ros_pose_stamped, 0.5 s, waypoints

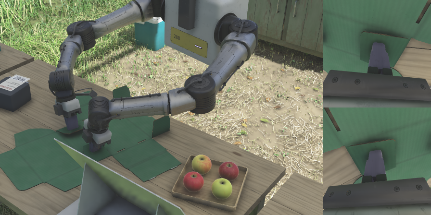R 646 -30 828, 2 26 -96, 9 96 26, 0. L 660 130 829, -3 -26 -97, 8 96 -26, 0. Base. Camera 1420 1267 1846, -58 -62 -54, -74 68 1
right_pose: {position: {x: 0.6455, y: -0.0301, z: 0.8279}, orientation: {x: 0.044, y: 0.990, z: 0.133, w: 0.004}}
right_gripper: {position: 0.0000}
left_pose: {position: {x: 0.6600, y: 0.1299, z: 0.8287}, orientation: {x: -0.043, y: -0.991, z: 0.130, w: 0.008}}
left_gripper: {position: 0.0000}
base: {forward: 0.0000, left: 0.0000, turn_left: 0.000}

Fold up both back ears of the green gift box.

right_pose: {position: {x: 0.6408, y: -0.0525, z: 0.8734}, orientation: {x: -0.073, y: 0.991, z: 0.115, w: 0.004}}
left_pose: {position: {x: 0.6597, y: 0.1534, z: 0.8714}, orientation: {x: -0.150, y: -0.982, z: 0.111, w: -0.002}}
left_gripper: {position: 0.0003}
base: {forward: -0.0003, left: -0.0001, turn_left: 0.000}
